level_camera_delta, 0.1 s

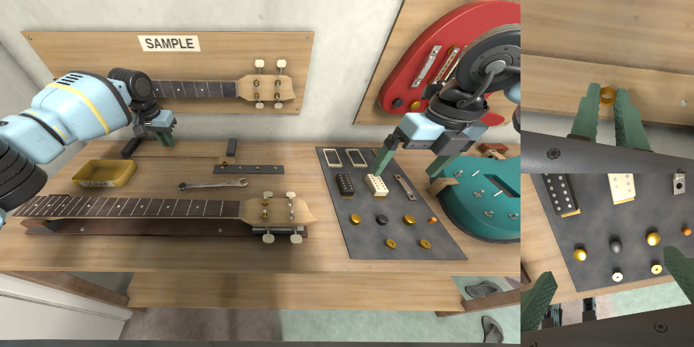R 311 279 277, 0 100 0, 100 0 -1, 110. L -318 381 511, 1 98 18, -99 -1 11, 16. Base. Camera 1295, 0 72 69, 100 0 0

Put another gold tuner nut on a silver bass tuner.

R500500500500500500499 L523465481499500500484 B500500500
